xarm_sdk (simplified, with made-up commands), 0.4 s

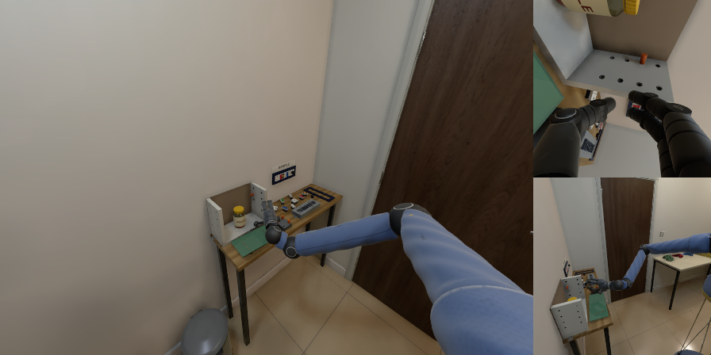R 971 -269 145, 97 -17 -14, 16 8 98, 19, tips 0 -22 177, 15 19 178, -15 20 178. Base. Camera 146 -32 735, 87 -25 -42, -27 -96 0
arm.set_servo_cartesian([971.0, -269.4, 144.9, 98.3, 6.1, 80.8])
arm.set_gripper_position(107)
arm.move_thumb(0.0, -21.8, 176.6)
arm.move_index(15.2, 19.4, 178.1)
arm.move_middle(-15.2, 20.4, 178.3)
base.move(0.0, 0.0, 0.0)

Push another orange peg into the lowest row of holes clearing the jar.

arm.set_servo_cartesian([973.0, -293.5, 127.0, 106.6, -18.0, 72.2])
arm.set_gripper_position(109)
arm.move_thumb(0.0, -22.1, 176.8)
arm.move_index(15.2, 19.8, 178.2)
arm.move_middle(-15.2, 20.7, 177.9)
